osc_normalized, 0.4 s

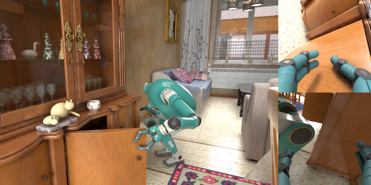R 167 -277 45, 69 66 -28, 71 -57 42, 126, tips 0 -75 146, 12 74 147, -12 74 147. L 582 640 174, 81 -28 -51, 27 -59 76, 24, tips 0 21 146, 12 -20 146, -12 -19 146. Camera 918 1566 652, -34 -92 -18, -94 35 0

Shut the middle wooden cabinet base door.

[0.000, 0.000, 0.000, 0.000, 0.000, 0.000, -1.00, 0.000, 0.000, 0.000, 0.000, 0.000, 0.000, 0.000, 0.000, 0.000, -0.075, -0.489, -0.087, -0.020, -0.047, -0.023, 0.62, 0.000, 0.000, 0.000, 0.000, 0.000, 0.000, 0.000, 0.000, 0.000]
